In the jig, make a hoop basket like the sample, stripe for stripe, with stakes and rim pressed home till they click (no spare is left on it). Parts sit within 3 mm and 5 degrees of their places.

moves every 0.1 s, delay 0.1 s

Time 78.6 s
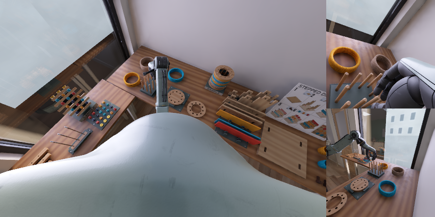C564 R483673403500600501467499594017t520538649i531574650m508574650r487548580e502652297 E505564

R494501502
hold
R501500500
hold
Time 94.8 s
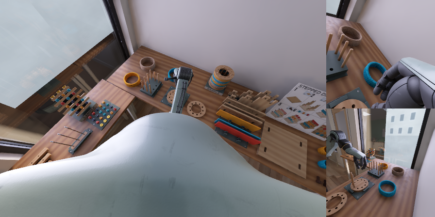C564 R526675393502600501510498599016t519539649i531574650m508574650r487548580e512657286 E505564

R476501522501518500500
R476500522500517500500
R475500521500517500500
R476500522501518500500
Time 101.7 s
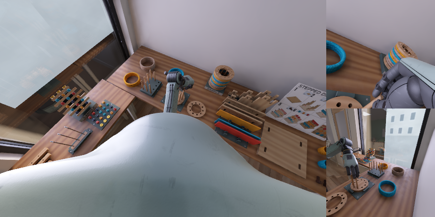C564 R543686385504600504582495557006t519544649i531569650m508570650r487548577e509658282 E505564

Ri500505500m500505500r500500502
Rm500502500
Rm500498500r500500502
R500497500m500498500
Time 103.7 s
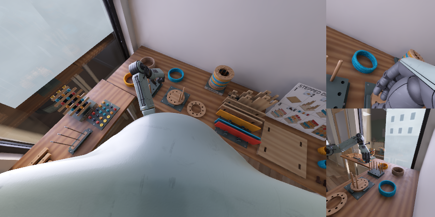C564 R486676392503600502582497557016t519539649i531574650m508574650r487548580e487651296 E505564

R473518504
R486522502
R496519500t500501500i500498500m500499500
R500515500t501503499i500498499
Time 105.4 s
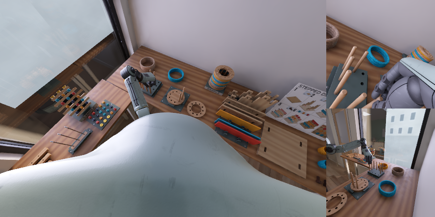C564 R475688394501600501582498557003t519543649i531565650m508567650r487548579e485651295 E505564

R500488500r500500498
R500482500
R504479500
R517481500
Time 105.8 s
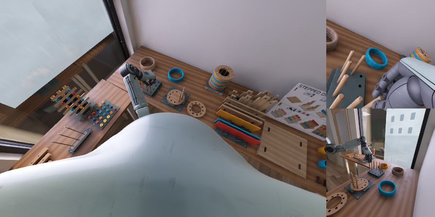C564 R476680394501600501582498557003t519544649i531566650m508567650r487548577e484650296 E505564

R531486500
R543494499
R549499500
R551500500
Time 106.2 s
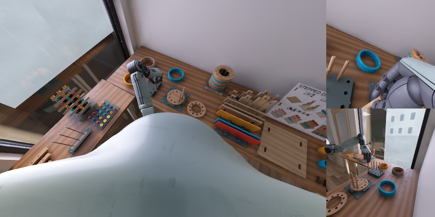C564 R493677394501600501582498557003t519544649i531566650m508567650r487548577e491652295 E505564

R551500500
R551499500
R551500500
R551500499
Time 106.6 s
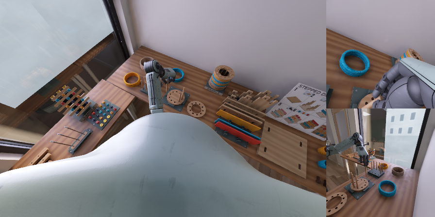C564 R516677394501600501582499557003t519544649i531566650m508567650r487548577e501653294 E505564

R550500499
R549500500
R542502500
R527506500
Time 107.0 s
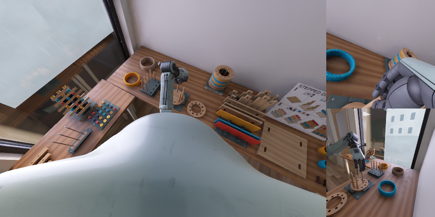C564 R537677394501600501582499557003t519544649i531566650m508567650r487548577e508654293 E505564

R512509500
R503506500
hold
hold
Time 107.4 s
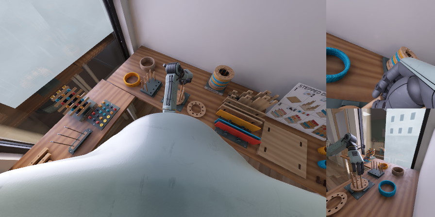C564 R541680394501600501582498557003t519544649i531566650m508567650r487548577e509654292 E505564

R500503499
R500506499
R500507499
R499508499
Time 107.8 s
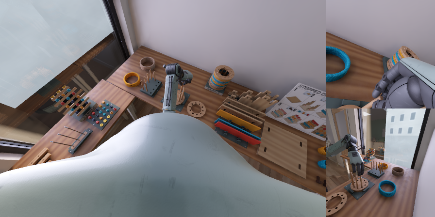C564 R540682394501600501582498557003t519544649i531566650m508567650r487548577e509654291 E505564

R499510500
R500510501
R500506501
R500502500
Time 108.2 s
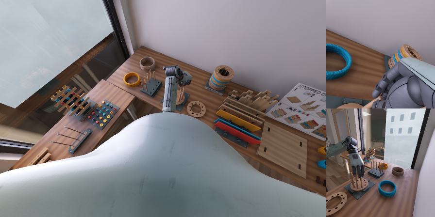C564 R540685394501600501582498557003t519544649i531566650m508567650r487548577e509655291 E505564

R500500499499500500500
hold
hold
Rt500501500
hold
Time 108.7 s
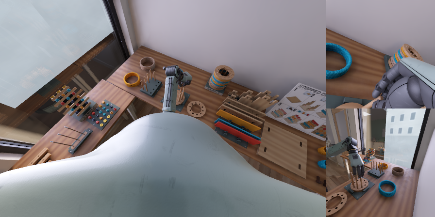C564 R540685394501600500582499557004t519544649i531566650m508567650r487548577e509655291 E505564

Rt500499500i500501500m500501500
hold
Rt500499500i500502500m500502500
Rt500498500
Rt500497500i500504500m500504500
Rt500495500i500506500m500505500r500500501
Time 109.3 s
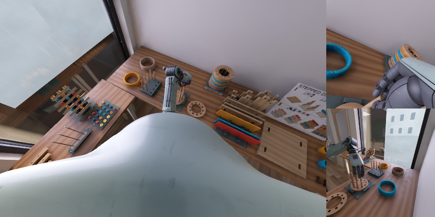C564 R540685394501600500582499557007t519542649i531568650m508569650r487548577e509655291 E505564

Rt500497500m500504500r500500502
hold
R500499500r500500502
R500496500
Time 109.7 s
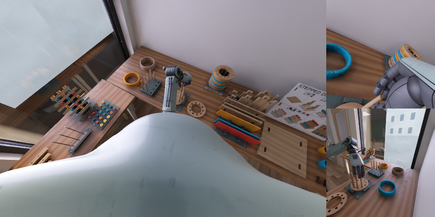C564 R540685394501600500582499557016t519539649i531574650m508574650r487548579e509655291 E505564

R500491500
R500484500
R499479500
R493481501500498500500
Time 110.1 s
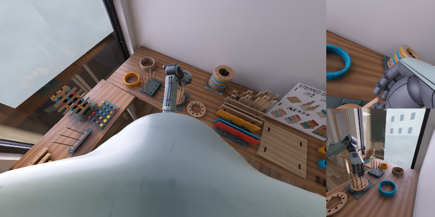C564 R540680394501600500582499557016t519539649i531574650m508574650r487548580e509654293 E505564

R484486502500495500500
R469493502500490500500
R456498503500486500500
R450501503500485500500
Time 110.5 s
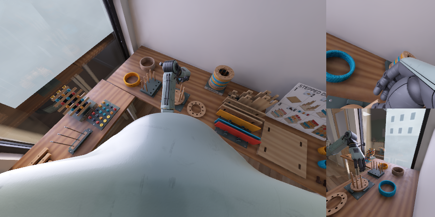C564 R530675394502600501575498566016t519539649i531574650m508574650r487548580e505654292 E505564

R450501503500485500500
R451501504500485501500
R451501504500485501500
R451501503500485501500
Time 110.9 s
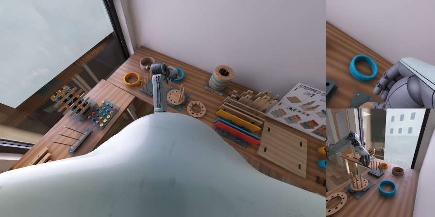C564 R508676396502600501558498582016t519539649i531574650m508574650r487548580e500655290 E505564

R451501503500485501500
R451500504500485501500
R451501504500484501500
R452501503500484501500
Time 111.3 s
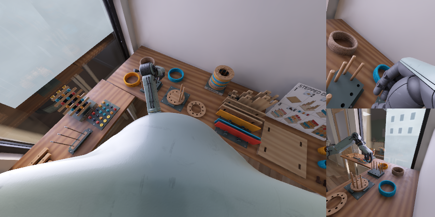C564 R486676397501600501537498593016t519539649i531574650m508574650r487548580e495654291 E505564

R454503503501486501500
R466511502501490501500
R480519502500494501500
R491521501500497501500
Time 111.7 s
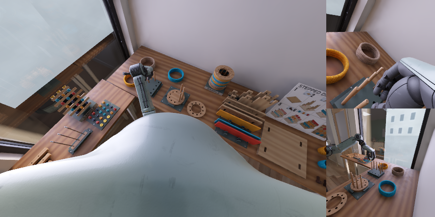C564 R468679398501600502519498598016t519539649i531574650m508574650r487548580e491654290 E505564

R498519500t500502500i500498500m500499500
R501514499r500500499
R501510499r500500498
R500505500r500500501
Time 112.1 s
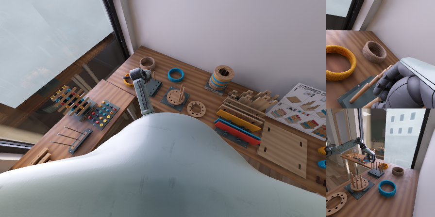C564 R467687398500600502518498598013t519540649i531572650m508573650r487548579e491655288 E505564

Rm500499500r500500501
hold
hold
Rt500503500i500496500m500497500
Rt500505500i500494500m500496500
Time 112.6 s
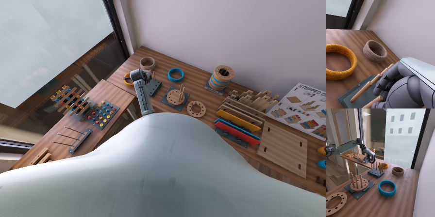C564 R467688398500600502518498598012t519541649i531572650m508572650r487548580e492655288 E505564

Rt500505500i500494500m500495500
Rt500505500i500494500m500495500
Rt500500499i500494500m500498500
Rt500502499i500498499m500500499r500500499
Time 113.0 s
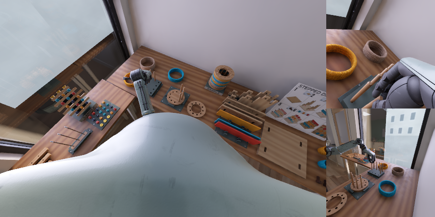C564 R467688398500600502518498598003t519544649i531566651m508567650r487548580e492655288 E505564

R500498500r500500498
R500493500i499501499
R500486500r500500498
R500481500
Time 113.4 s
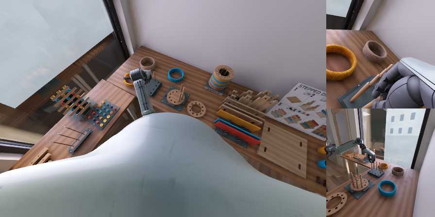C564 R467685398500600502518498598003t519544649i531566650m508568649r487548578e491655289 E505564

R507480497
R519482491
R532488485
R542495481
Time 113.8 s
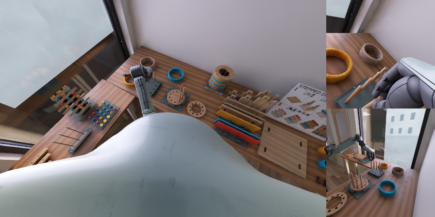C564 R473677396500600502518498598004t519545649i530566650m508568649r487548577e495656287 E505564

R547499479
R548500478
R547500479
R546500479
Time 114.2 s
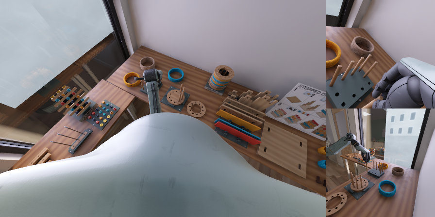C564 R493677387500600502518498598004t519545649i530566650m508568649r487548577e502660278 E505564

R547501479
R547501478
R546500479
R544500480
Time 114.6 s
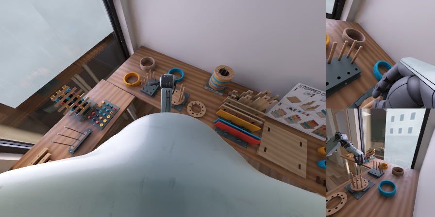C564 R514677377500600502518498598004t519545649i530566650m508568649r487548577e507662270 E505564

R535503483
R521508490
R509509496
hold
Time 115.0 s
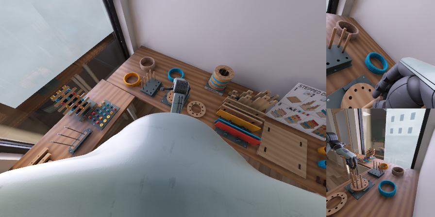C564 R527679371499600502518498598004t519545649i530566650m508568649r487548577e509663265 E505564

R500501501500500499500
hold
hold
R501502498
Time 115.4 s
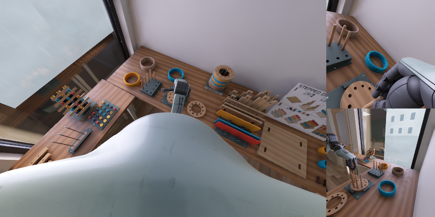C564 R527680371500600502518498598004t519545649i530566650m508568649r487548577e509663265 E505564

R501503497
R501503498
R500503499
R500506500
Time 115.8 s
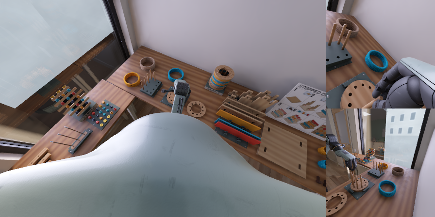C564 R528681370500600502518498598004t519545649i530566650m508568649r487548577e509663264 E505564

R500508500
R500509501499500500500
R500509502
R500506501499500500500
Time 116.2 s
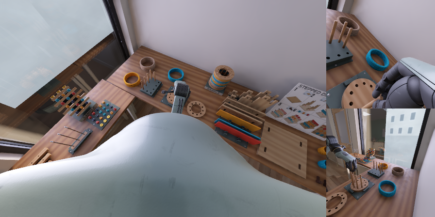C564 R528684371500600501518499598004t519545649i530566650m508568649r487548577e508663263 E505564

R500502500
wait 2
Rt501501500
Rt500501500i500499500
Rt500499500i500501500m500501500
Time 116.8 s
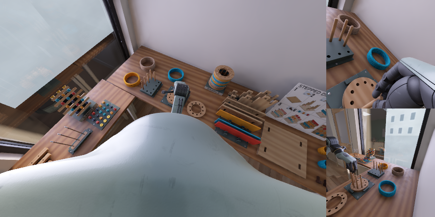C564 R528685371500600500518500598004t519544649i531566650m508568649r487548577e508663263 E505564

Rt500499500
Rt500498500i500502500m500502500
Rt500498500i500502500m500502500
Rt500495500i500506500m500505500
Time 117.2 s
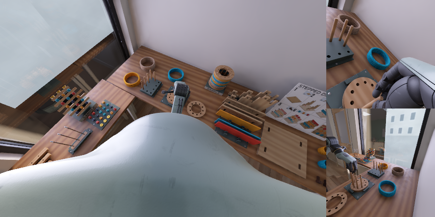C564 R528685371500600500518500598007t519542649i531568650m508570649r487548577e508663263 E505564

Rt500496500i500506500r500500501
Rr500500502
Rm500500501
R500497500r500500502
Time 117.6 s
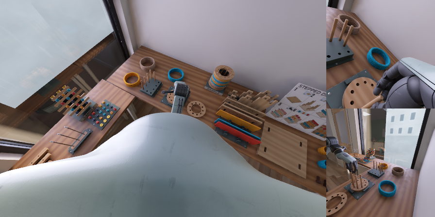C564 R528685371500600500518500598016t519539649i531573650m508574649r487548579e508663263 E505564

R500493500
R500488500
R500482500
R495480507
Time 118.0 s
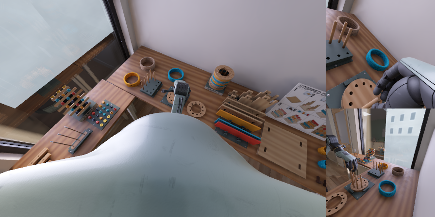C564 R528680371500600500518500598016t519539649i531574650m508573650r487548580e509663266 E505564

R486483518
R478490529
R471496538
R468500542
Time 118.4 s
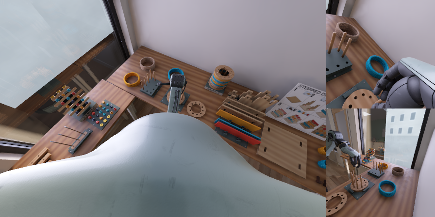C564 R519675382500600500518500598016t519539649i531574650m508573650r487548580e508660277 E505564

R468501542501500500500
R467501542
R467501542
R468500543
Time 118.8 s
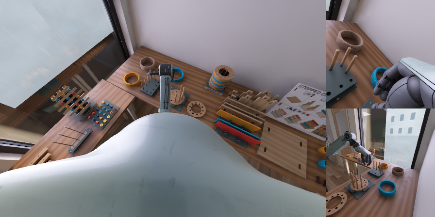C564 R504676401501600500518500598016t519539649i531574650m508573650r487548580e504654293 E505564

R468501543502500500500
R467501542
R468501542
R473506536
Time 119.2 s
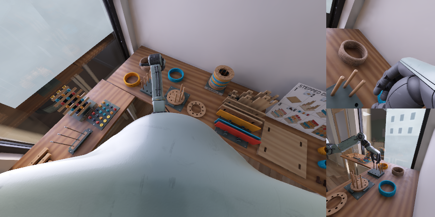C564 R490676420501600500518499598016t519539649i531574650m508573650r487548580e498645308 E505564

R480516526
R489522514
R497521505
R501517501t500502500i500498500m500499500
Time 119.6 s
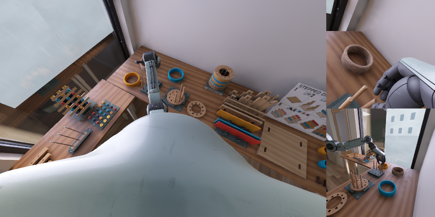C564 R484684428501600501518499598016t519539649i531574650m508573650r487548580e495641312 E505564

R501512500
R501508499
hold
R500501500
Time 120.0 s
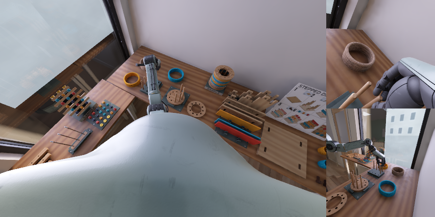C564 R484688428501600501518499598013t519541649i531572650m508572650r487548580e495641312 E505564

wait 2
Rt500503500i500495500m500496500
Rt500505500i500494500m500494500
Ri500493500
Rt500505500i500493500m500494500
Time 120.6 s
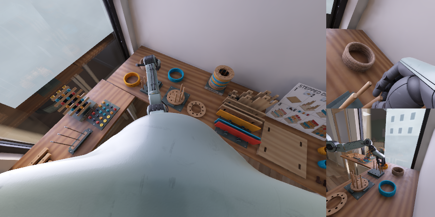C564 R484688428501600502518498598005t519544649i531567651m508568650r487548580e495641312 E505564

Rt500502499i500498499m500498499
Rr500500499
R500498500r500500498
R500493500t501502499
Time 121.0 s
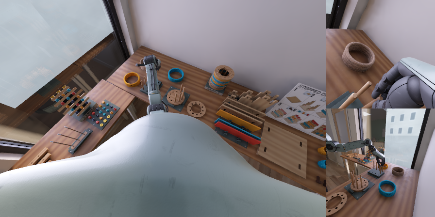C564 R484688428501600502518498598003t519544649i531565650m508567650r487548579e495641312 E505564

R500486500r500501498
R500480500
R507479496
R519482488
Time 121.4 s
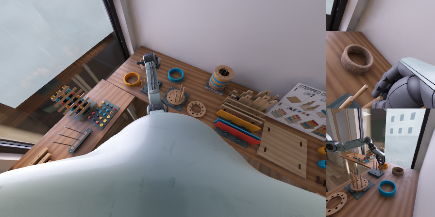C564 R484681428501600502518498598003t520544648i531566650m508567650r487549577e496641312 E505564

R532489480
R541495475
R546499473
R546500472
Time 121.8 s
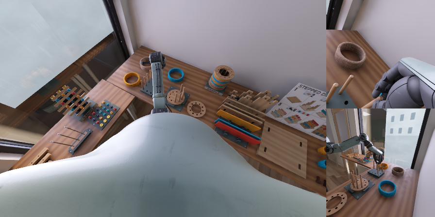C564 R499677418501600502518498598003t520544648i531566650m508567650r487549577e503648304 E505564

R546500472
R546501472
R546501473
R545500473
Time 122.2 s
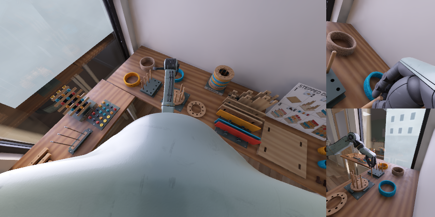C564 R520677406500600502518498598003t520544648i531566650m508567650r487549577e511653294 E505564

R536503478
R521509487
R509510494
hold
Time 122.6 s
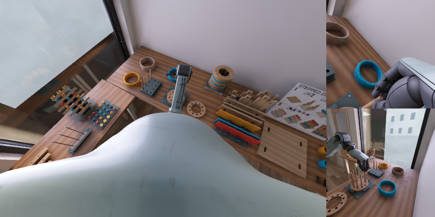C564 R533679398500600502518498598003t520544648i531566650m508567650r487549577e514655289 E505564

hold
hold
hold
R502502500
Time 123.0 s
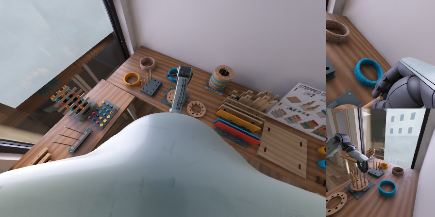C564 R533680398501600501518498598003t520544648i531566650m508567650r487549577e514655289 E505564

R504504501
R503504501
R501503500
R500504499
